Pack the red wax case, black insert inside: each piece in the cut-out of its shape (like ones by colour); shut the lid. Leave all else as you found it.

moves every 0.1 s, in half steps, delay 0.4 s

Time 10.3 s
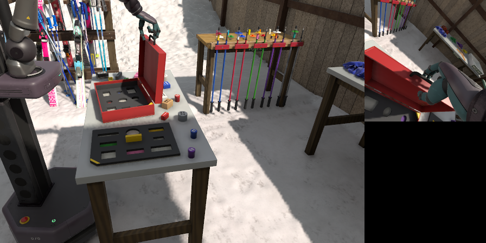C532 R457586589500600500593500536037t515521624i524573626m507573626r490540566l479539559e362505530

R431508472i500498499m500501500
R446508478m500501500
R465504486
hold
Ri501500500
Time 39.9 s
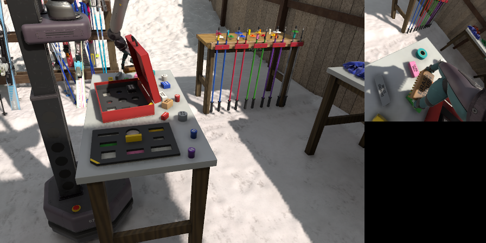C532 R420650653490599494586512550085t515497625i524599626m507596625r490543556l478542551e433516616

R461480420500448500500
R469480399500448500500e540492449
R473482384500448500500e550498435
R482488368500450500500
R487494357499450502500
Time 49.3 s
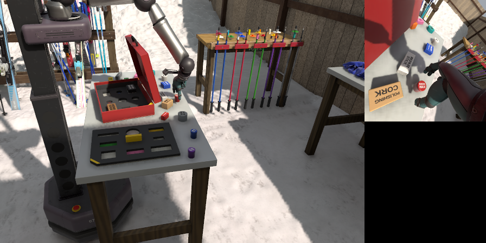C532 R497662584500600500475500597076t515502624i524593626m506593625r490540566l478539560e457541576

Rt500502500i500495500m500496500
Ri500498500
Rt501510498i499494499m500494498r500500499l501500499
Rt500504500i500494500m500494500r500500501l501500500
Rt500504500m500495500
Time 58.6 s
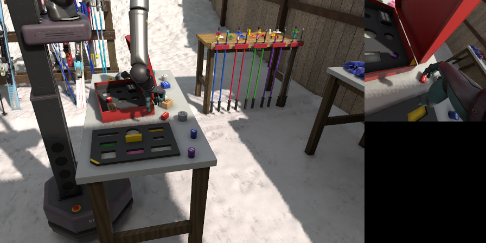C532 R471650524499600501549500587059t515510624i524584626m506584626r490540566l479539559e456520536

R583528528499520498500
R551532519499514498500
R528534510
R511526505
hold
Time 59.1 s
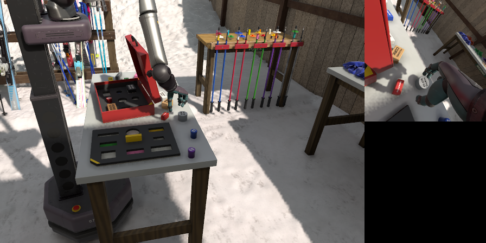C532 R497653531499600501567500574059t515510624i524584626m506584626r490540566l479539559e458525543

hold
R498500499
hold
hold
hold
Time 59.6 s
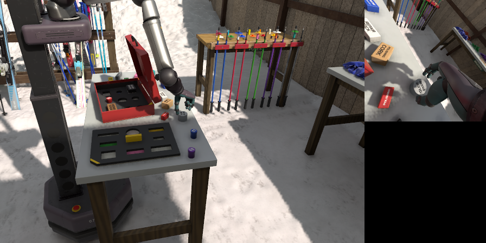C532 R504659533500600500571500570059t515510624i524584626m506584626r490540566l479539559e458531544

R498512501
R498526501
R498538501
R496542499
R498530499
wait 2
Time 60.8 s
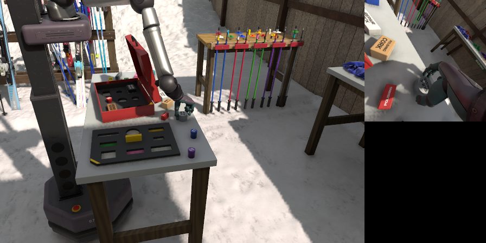C532 R504666533500600500571500570059t515510624i524584626m506584626r490540566l479539559e458538543

Ri500495500m500495500
Rt500504500i500495500m500495500
Rt500504500i500494500m500494500
Rt500504500i500494500m500494500
Rt500504500i500494500m500494500
Ri499497499m500498499
Rt501512498i499495499m500496498r500500498l500500499
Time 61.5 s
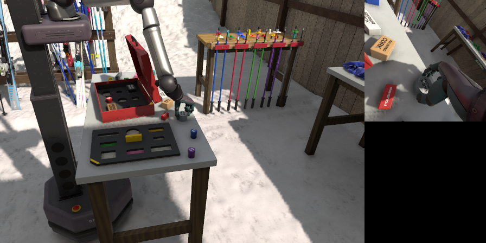C532 R504666533500600500571500570049t515515624i524579626m506579626r490540566l479539559e458538543

Rt501520496i499492498m500493497r500500497l500500497
R496490501t502522495i499490498m500491497e500490494
R496474501t501521496i499488498m499490498r500500497
R490462497500498500500r500500497l501501498
R481454493500494500500l501501498
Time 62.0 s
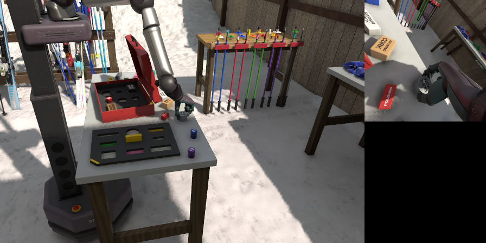C532 R504666533500600500571500570043t515516625i524574626m506574625r490540566l479539559e458538543

R460456486500488500500m500490497r500500497l501501498
R436458477500484500500l500500498
R407460469500482500500r500501497l500500498
R381460464500482500500
R362458464500486500500r500501498l500501498
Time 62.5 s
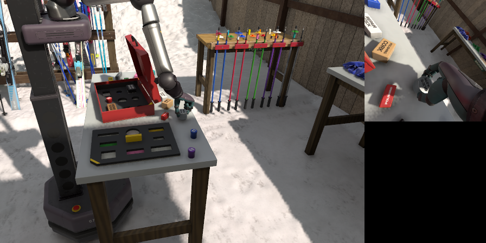C532 R503662533500600500571500571040t515518624i524574626m506573625r490540561l479540555e458534542

R351456467502488501500
R348454471
R345454476501492502500r499501499l500501499
R345458495499490502500
R349466519499486502500
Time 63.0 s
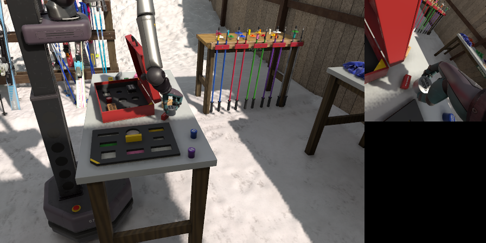C532 R489655528500600500564500577040t515518624i524573626m506573625r490541558l479540553e457524539

R356478550500480500500r500502499
R369492579500474500500
R385504604502470501500
R398512622502466501500
R410520632499466502500
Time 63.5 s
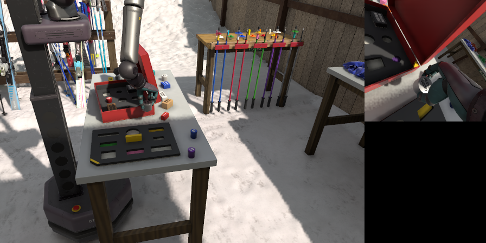C532 R458647524500600500558500581040t515518624i524573626m506573625r490542556l478542551e454515533

R420524639500464500500
R424530640499464502500
R428532640500464500500
R434536629500468500500
R443536611500472500500
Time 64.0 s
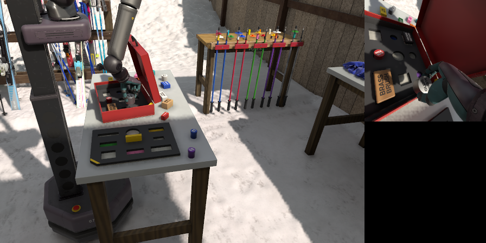C532 R437647543500600500542500591040t515518624i524573626m506573625r490543556l478542551e455516538

R457538583502480501500
R472538552
R486532527502494501500
R493522510
R497510503500498500500
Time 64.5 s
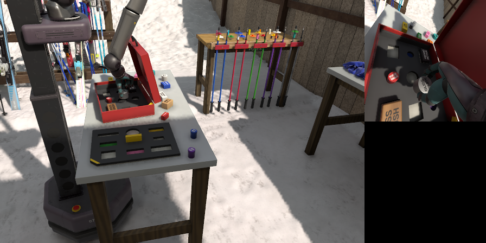C532 R424654568500600500521500598040t515518624i524573626m506573625r490543556l478542551e459524554

hold
hold
R498500499
hold
hold
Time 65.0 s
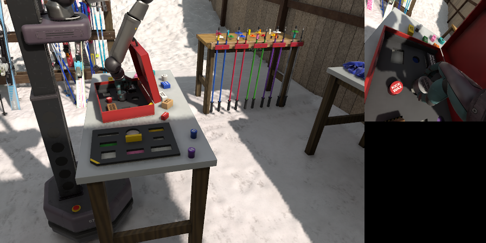C532 R421659575500600500515500599040t515518624i524573626m506573625r490543556l478542551e459530558

R499508498501500502500
R499518498503500505500
R499526498
R499528498
R498520499
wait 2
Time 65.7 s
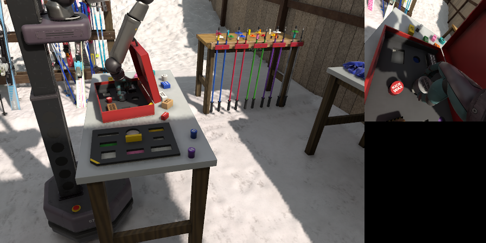C532 R421660575499600501515500599040t515518624i524573626m506573625r490543556l478542551e459531558

hold
hold
Rt501516497i499491498m500493498
R498498499t500505499i499497499m500497499
R498496499t500499500i500501500m500501500
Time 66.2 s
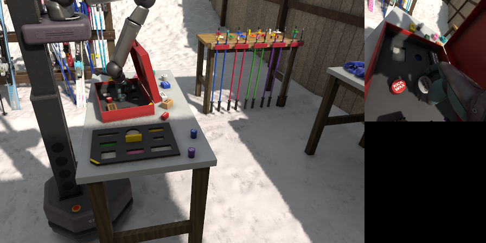C532 R421664575497600501515499599040t515518624i524573626m506573625r490543556l478542551e459535557

R499492498t500497500i500503500m500503500
R501482498t500496500i500505500m500505500
R501472496t500494500i500509500m500509500r500498504l500498504
R505462489500504500500t500496500i500506500m500506500r500499503l500499503
R512458474500508500500t500499500r500498507l501498506
R526454447500516500500r500499504l500500503
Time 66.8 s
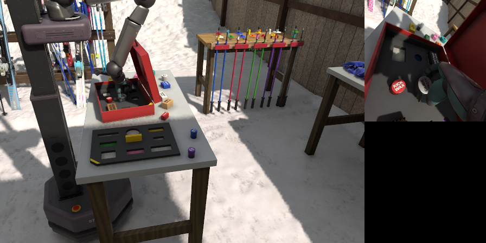C532 R421664575498600501515499599044t515515624i524575626m506575625r490543556l478542551e459535557

R540454420499522498500r500500504l500500503
R553456395499528498500i500499500r500500502l500500502
R562460379499534496500r500500502
R569466368499536496500r500500502
R572472365499538496500r500500502l500500501
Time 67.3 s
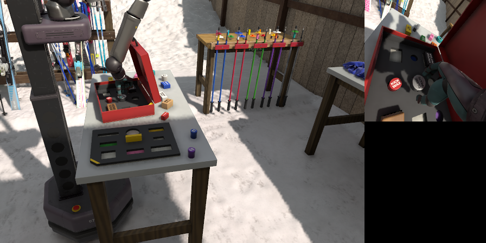C532 R423657570498600501520499598056t515511624i524582626m506582625r490541562l478540556e459528555

R577478364497538495500r500499501
R580482367497536495500r500499501l501499501
R584486368497536495500
R587490371495534494500
R591496374495534494500
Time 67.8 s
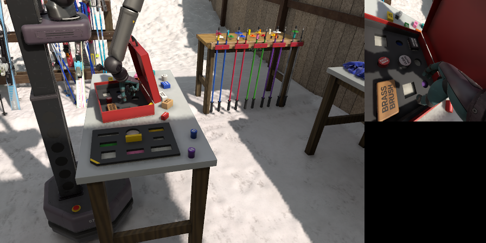C532 R434650550500600501538499592055t515512624i524582626m506582625r490541565l478540558e456519540

R594500377495534494500
R597504380493534494500
R599506381493536494500
R602506384492540493500
R604506386492542493500
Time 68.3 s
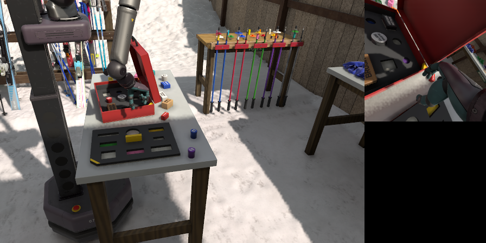C532 R451648525503600499558499581055t515512624i524582626m506582625r490540566l479539559e453516529

R606506387492544493500
R607506389492544493500
R611506390492542493500
R610508392493538496500
R612510395493534496500
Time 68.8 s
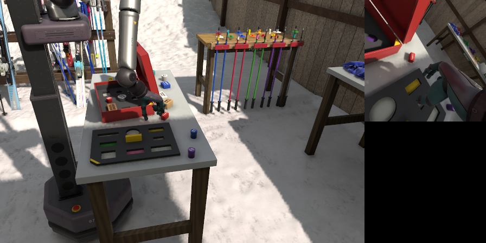C532 R472650500505600493578500563055t515512624i524582626m506582625r490540566l479539559e451519522

R612510395493530496500
R611512397493528496500
R606516400495524496500
R591520416495520496500
R571524433496516499500
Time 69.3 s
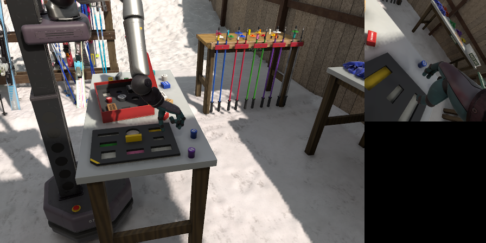C532 R493652479505599488591500541055t515512624i524582626m506582625r490540566l479539559e450526518

R547530459496512499500
R528532477
R511526491
R503516497
hold
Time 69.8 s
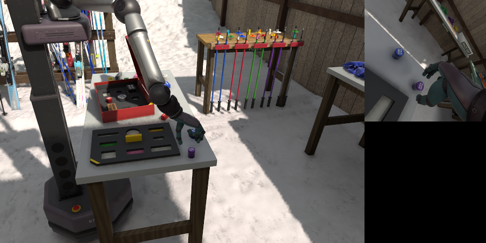C532 R511655462504599484596500527055t515512624i524582626m506582625r490540566l479539559e448542514

hold
hold
hold
hold
hold
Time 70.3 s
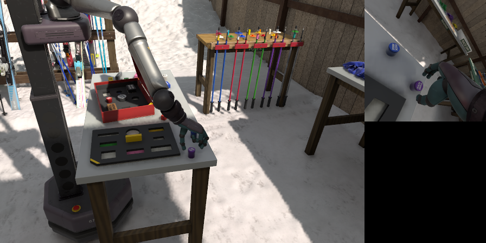C532 R513659460504599483597500525055t515512624i524582626m506582625r490540566l479539559e445551512

hold
R497496503
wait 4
R496512501t500505500i500495500m500495500
R495526503
R495538503t500505500i500495500m500495500
R495540503t500504500i500496500m500496500
R496528501i499498500m500498500
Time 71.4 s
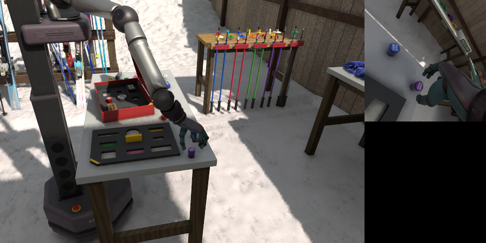C532 R513659460504598483597500525055t515512624i524582626m506582625r490540566l479539559e446551513

R496516501t501509499i499495499m500495499r500500498l500500498
Rt500503500i500498500m500498500r499500500l500500501
Rt500499500i501500500m500499500r500500501l500500501
Rt500497500i500502500m500501500r500500501
Rt500498500m500501500
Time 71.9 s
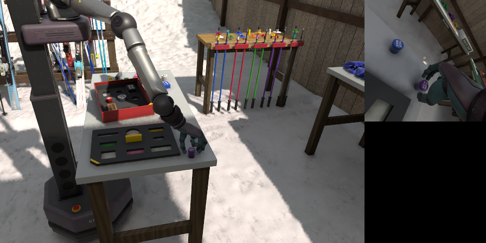C532 R513665460504599483597501525043t515517624i524575626m506576625r490540566l479539559e443557512

Rt500504500i500495500m500495500
Ri500496500m500495500
Rt500504500i500496500m500495500
Rt500504500i500495500m500495500
Rm500495500
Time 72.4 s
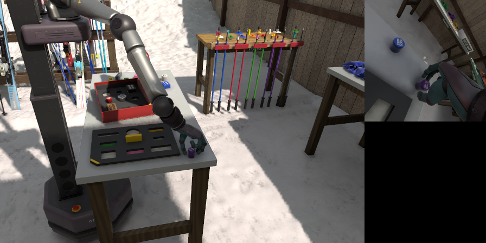C532 R513666460504598483597500525039t515520624i524574625m506574625r490540566l479539560e443558512

Rt500504500i500495500m500495500
Rt500499500i500495500m500498500
Ri500497500m500501500
Rt500508498i499497499m500497498r500500499l500500499
Rt501517496i499496498m500493497r500500497l500500497
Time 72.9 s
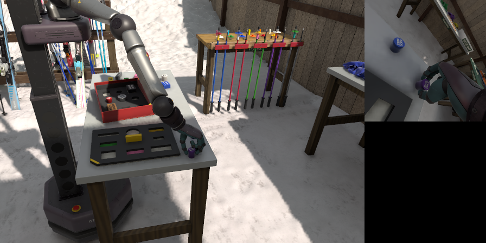C532 R513666460504598483597500525026t515525624i524567625m506566625r490540566l479539560e443558512

R498496501t501514497m500494498l501500497
R497484503t501513497i499495498r500500497
R491472508501498498500t501513497i499494498m500493498r500500497l501501497
R479462521501492498500
R460460536500486500500t501514497r500500497
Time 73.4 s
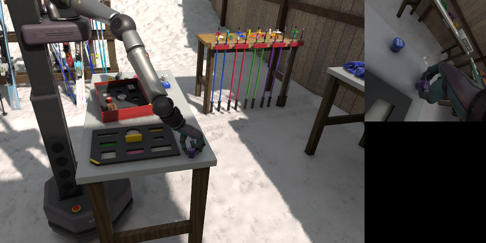C532 R513666460504598483597500525023t515527624i524565625m506565625r490540564l478539558e443558512

R437460561500478500500r500500497l500500498
R415462584500470500500t501515496i499493498m500492497l500500498
R398464602500466500500t501516496r500501497l500500498
R389468610502462501500t502518495i499492498m499491496l500501498
R386472613502462501500t502519494i499491498m499490496
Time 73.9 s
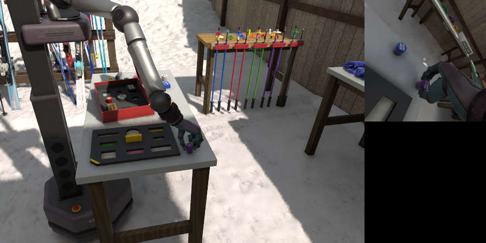C532 R510661463505598483596500529023t515527624i524565625m506565625r490540560l479540555e446550513

R386474613502460501500r500501499e508426523
R386476613500460500500l500501499e507436525
R384476612500460500500r499501499e504440522
R384476612502462501500
R385476610502464501500
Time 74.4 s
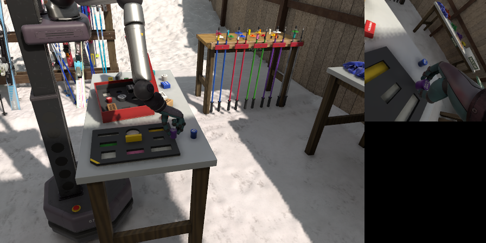C532 R494656480509598484588500547022t516527624i524565625m506564625r490541557l479541552e450531517

R385474610501468502500r500502499
R386472613501470502500
R388470613501470502500
R390472614502470501500
R395476618500468500500
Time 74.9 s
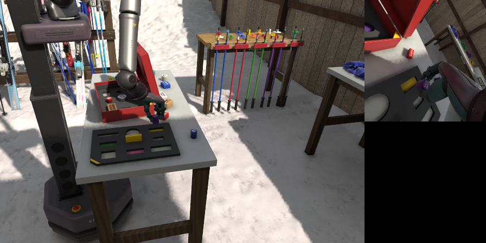C532 R471651503513598487573500569022t516527624i524565625m506564625r490542556l478542551e451520522

R404482622500468500500
R428494625500470500500
R454510624502474501500
R483530624502478501500
R505544618502482501500
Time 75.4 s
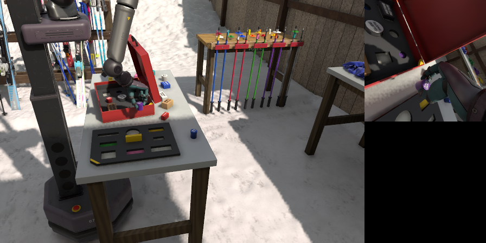C532 R451646524514598490558500582022t516527624i524565625m506564625r490543555l478542551e452514528

R516552603500486500500
R516554580500490500500
R512552553
R506546529500496500500
R502532513
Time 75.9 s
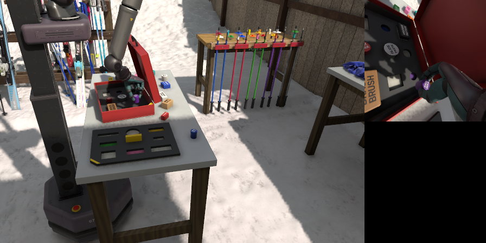C532 R445650548516598493544500590022t516527624i524565625m506564625r490543555l478542551e456517539

hold
Rt500518495
hold
hold
hold
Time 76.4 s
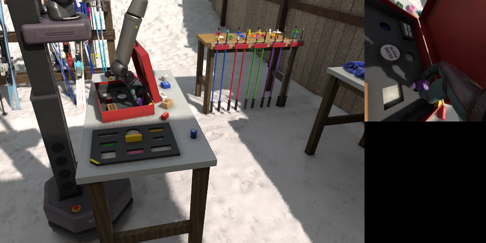C532 R447659556516598493540500591022t516527624i524565625m506564625r490543555l478542551e458525545

hold
hold
hold
R499500498
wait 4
R498508499502500501500
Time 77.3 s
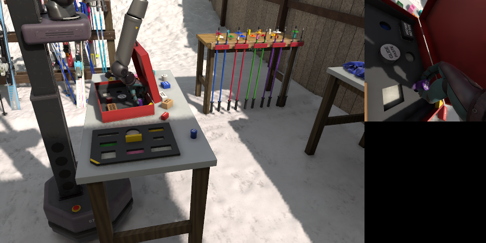C532 R447659556516598493540500592022t515527624i524564625m506564625r490543555l478542551e458526545

R497516497
R497524497
R499526498502500501500
R498520499
Rt502518494i498491497
hold
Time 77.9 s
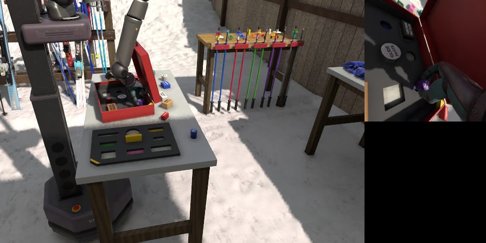C532 R447661556516599494540500592022t515527624i524564625m506564625r490543555l478542551e458527545

hold
hold
R498498499t501514496i499494498m500493497
R498496499t500505499i500498499m500498499
R498494499t500499500i500501500m500501500
